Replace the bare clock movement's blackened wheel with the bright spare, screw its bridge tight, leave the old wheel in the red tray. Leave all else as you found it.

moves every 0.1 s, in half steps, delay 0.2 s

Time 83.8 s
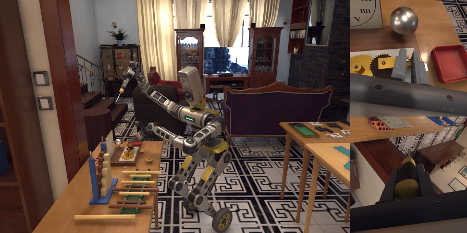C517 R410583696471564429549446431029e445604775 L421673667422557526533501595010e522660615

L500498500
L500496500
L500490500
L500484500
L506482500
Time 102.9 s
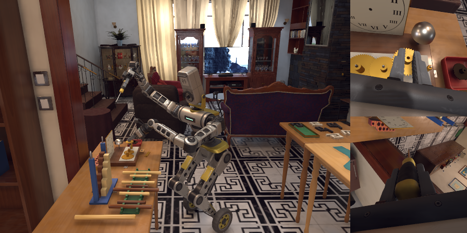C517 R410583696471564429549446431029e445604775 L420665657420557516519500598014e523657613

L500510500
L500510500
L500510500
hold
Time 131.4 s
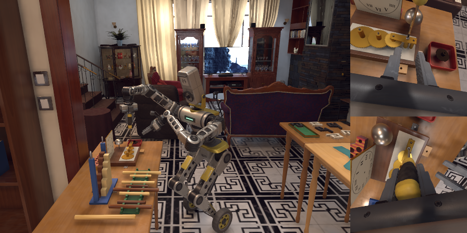C517 R422638667499600500572501570029e450597733 L444656666418557502503500600026e526653609

R503500500500386500500
R501498499499384499500
R500500500499384499500
R499500501500386500500e493510501
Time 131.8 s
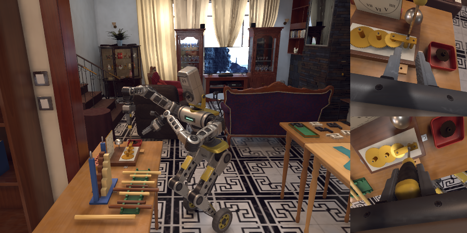C517 R423638667499600499493501600029e447599733 L444656666418557502503500600026e526653609

R500500500499386501500
R501500499500384500500
R500500500500384500500
R501500499500384500500
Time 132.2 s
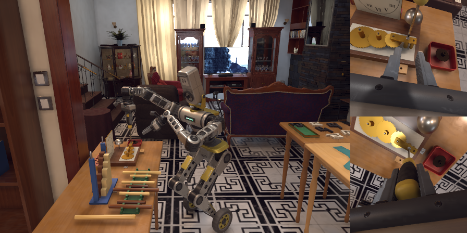C517 R422638667501600499419501558029e445602733 L444656666418557502503500600026e526653609

R500498500500386500500
R500500500500386500500e499506496
R500500500500384500500
R501498501500384500500
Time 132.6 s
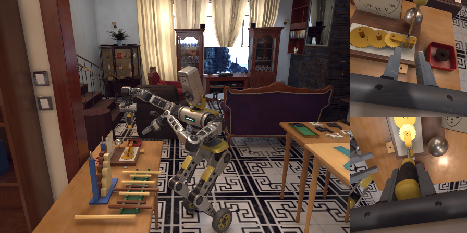C517 R422638667501600500403501475029e444605732 L444657666418557502503500600026e526653609

R500500500500386500500
R500500500500386500500
R500500500500384500500e499502499
R500502500500384500500
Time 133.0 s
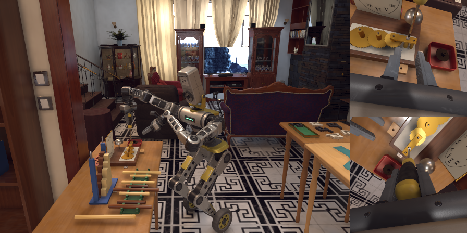C517 R422638667501600501457501410029e443607731 L444657666418557502503500600026e526653609

R500502500500392500500e500498500
R499502501501434499500
R500498500500478500500
R500500500500496500500
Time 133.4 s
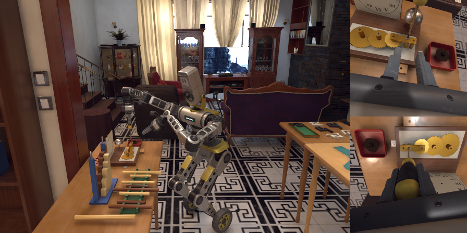C517 R422638667500600502536502407029e443607731 L444656666418557502503500600026e526653609

R500500500
hold
hold
R500506500
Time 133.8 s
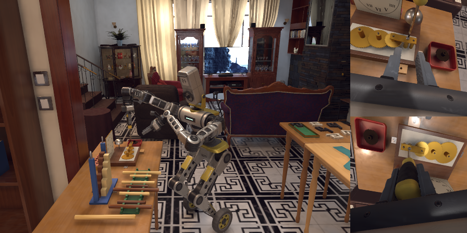C517 R422638667500600502540502408029e443607731 L444657666418557502503500600026e526653609

R500512500500508500500
R500510500500548500500
R500504500500592500500
R500504500500614500500e507488504
R500504500500618500500
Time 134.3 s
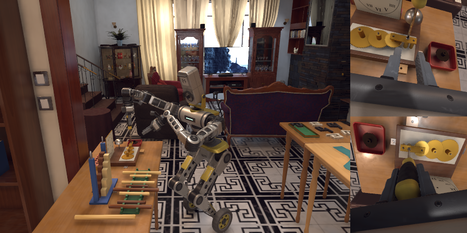C517 R422639667500600501516501401029e443607732 L444656666418557502503500600026e526653609

R500504500500618500500
R500504500501618499500
R500504500501618499500
R501504499500616500500e508484506
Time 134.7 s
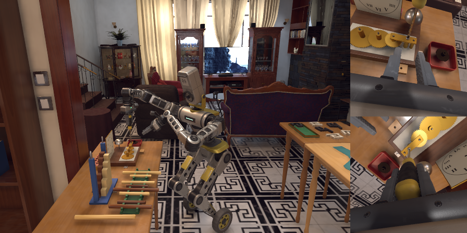C517 R422639667501600500434501425029e444605732 L444656666418557502503500600026e526654609

R501504499500616500500
R501504499499618499500
R500504500499618499500
R500504500500616497500
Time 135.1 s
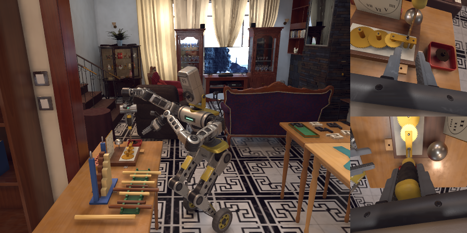C517 R422639667501600499400501504029e446602733 L444656666418557502503500600026e526653609

R501504499500616497500e513482502
R501504499500618500500
R501504499500618500500
R500504497499616499500
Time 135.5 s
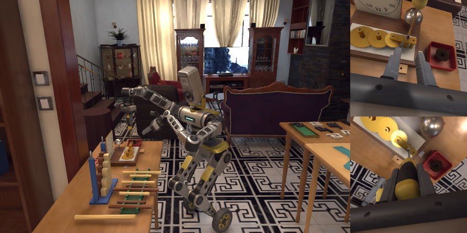C517 R422640667500600499440501580029e448598734 L444656666418557502503500600026e526653609

R499504499499616499500
R499504499499616499500
R499504499499616499500
R501504499500616500500e500502500
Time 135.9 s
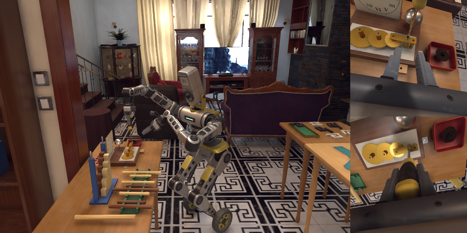C517 R422640667499600499524501597029e451595733 L444656666418557502503500600026e526653609

R501504499500616500500
R499502499499608499500
R499496499499562499500
R500490500500506500500
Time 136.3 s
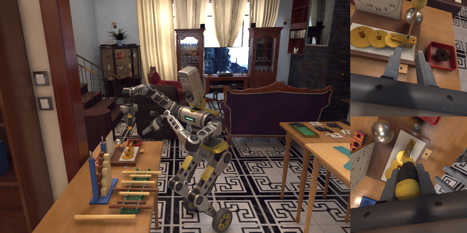C517 R422640667498600500590501544029e452594732 L444657666418557502503500600026e526653609

R500488500499448501500
R500492500499406501500
R500498500500388500500
R499500499500386500500
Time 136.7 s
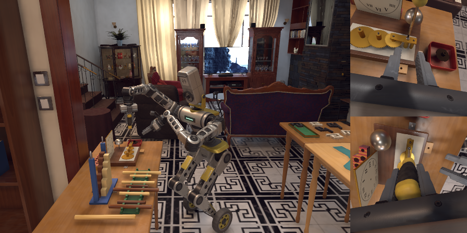C517 R422638667498600499585502553029e451595733 L444656666418557502503500600026e526653609

R499500499500386500500
R500500500500386500500e493508501
R500498500500384500500
R500498500499384501500
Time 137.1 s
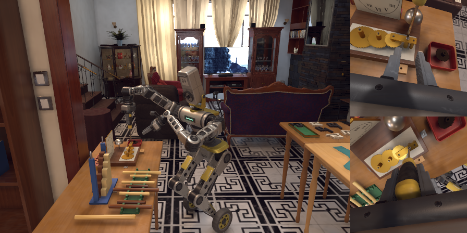C517 R422638667499600499514501599029e448598733 L444656666418557502503500600026e526653609

R500502500499386501500
R501500501500386500500e493510498
R501500499500384500500
R501500499500384500500
